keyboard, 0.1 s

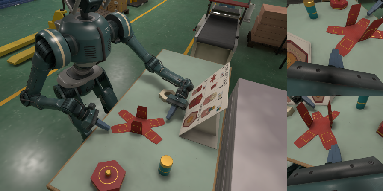R -119 742 633, 82 57 -7, -1 -12 -99, 0. L 197 739 729, -48 57 -67, -72 18 67, 0. Base. Camera 771, 5 63 77, 100 -8 0

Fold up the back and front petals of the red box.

R> f1 e1 L> a1 f2
